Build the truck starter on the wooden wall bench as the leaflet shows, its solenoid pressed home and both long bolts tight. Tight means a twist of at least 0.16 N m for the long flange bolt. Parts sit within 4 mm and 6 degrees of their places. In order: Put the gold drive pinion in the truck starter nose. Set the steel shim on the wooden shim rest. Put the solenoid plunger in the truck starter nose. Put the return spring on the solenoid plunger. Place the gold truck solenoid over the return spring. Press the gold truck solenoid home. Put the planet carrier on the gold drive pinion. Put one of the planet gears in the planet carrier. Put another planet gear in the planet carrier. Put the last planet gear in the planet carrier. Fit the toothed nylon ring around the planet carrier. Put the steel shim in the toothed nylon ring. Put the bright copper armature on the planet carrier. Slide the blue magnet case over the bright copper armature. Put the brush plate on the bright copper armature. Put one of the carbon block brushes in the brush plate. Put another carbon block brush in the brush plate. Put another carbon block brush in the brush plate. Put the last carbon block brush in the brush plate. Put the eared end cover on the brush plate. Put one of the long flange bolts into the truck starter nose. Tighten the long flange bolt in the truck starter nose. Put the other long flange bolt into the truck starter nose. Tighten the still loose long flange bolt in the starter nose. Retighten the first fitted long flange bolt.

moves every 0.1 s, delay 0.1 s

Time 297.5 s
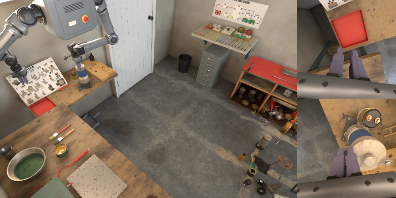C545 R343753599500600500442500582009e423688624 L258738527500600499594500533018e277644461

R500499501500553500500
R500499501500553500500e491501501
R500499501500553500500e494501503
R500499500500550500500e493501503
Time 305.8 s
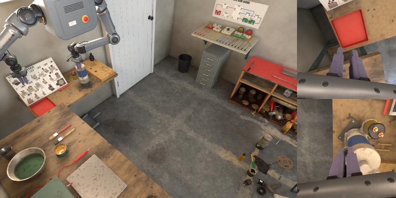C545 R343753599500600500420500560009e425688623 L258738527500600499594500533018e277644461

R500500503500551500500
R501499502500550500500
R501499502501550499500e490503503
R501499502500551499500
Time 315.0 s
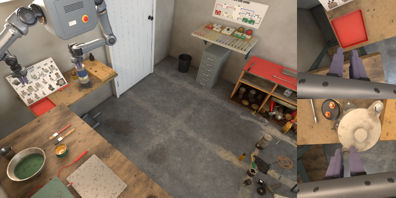C545 R343753599500600500548500587018e419689621 L258738527500600499594500533018e277644461

R500499500500449500500
R499499500500447501500
R501500499500447500500
R500500501500448500500
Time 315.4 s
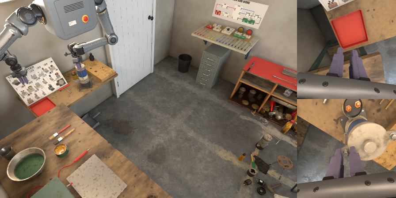C545 R343753599500600500473500596018e423688624 L258738527500600499594500533018e277644461

R500500500500448500500
R501500499500448500500
R500500500499448500500
R499500500499448500500
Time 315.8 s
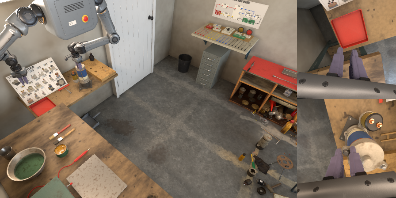C545 R343753599500600501412500548018e427687624 L258738527500600499594500533018e277644461

R500500499500448500500
R500500500500448500500
R500500500500448500500
R500500500499448500500
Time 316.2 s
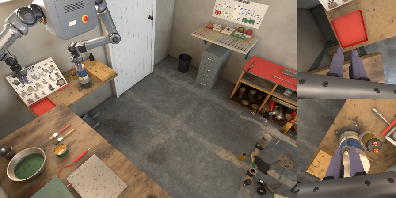C545 R343753599500600500405500470018e429687623 L258738527500600499594500533018e277644461

R500500501500448500500
R500500500500447500500
R500499500500447500500
R500500499500448500500
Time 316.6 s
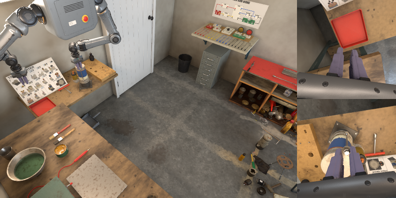C545 R343753600500600500456500410018e430687622 L258738527500600499594500533018e277644461

R500500500500448500500
R500500500500448499500
R500500499500448499500
R500500500500448500500
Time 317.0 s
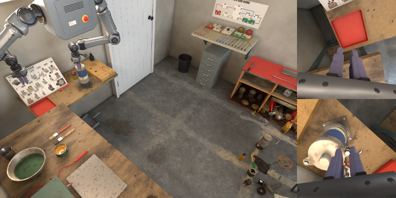C545 R343753599500600500534500406018e428687620 L258738527500600499594500533018e277644461

R500500501500448500500
R500500500500448500500
R500500500500448500500
R500500500500451500500
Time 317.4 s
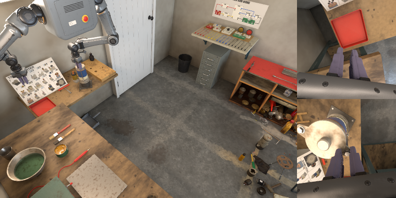C545 R343753599499600500591501459018e425688619 L258738527500600499594500533018e277644461

R500500500500470499500
R500500500500490499500
R500500499
hold
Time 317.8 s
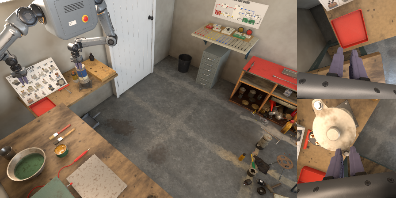C545 R343753599500600500600500496018e423689618 L258738527500600499594500533018e277644461

hold
R500501500
R500501500500501500482
R500501500
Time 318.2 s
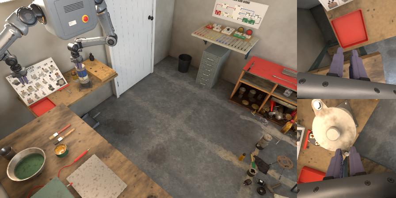C545 R343753599500600500600500495018e423689618 L258738527500600499594500533018e277644461

hold
hold
hold
hold
R500500500500504500500
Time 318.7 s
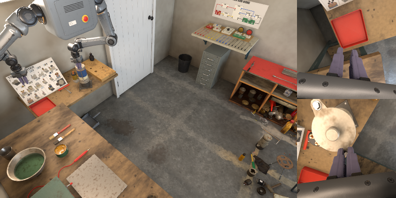C545 R343753599500600500600500494009e423689618 L258738527500600499594500533018e277644461

R500500500500522500500
R500500500500542500500
R499500500500551500500
R499500500500552500500
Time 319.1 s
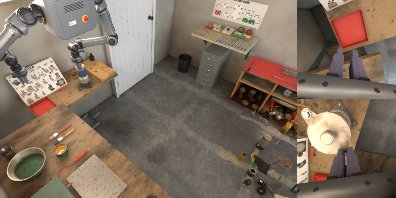C545 R343753599500600500592500462009e425688619 L258738527500600499594500533018e277644461

R499500501500552500500
R499500501500553501500
R499500501500553500500
R499500501500552500500
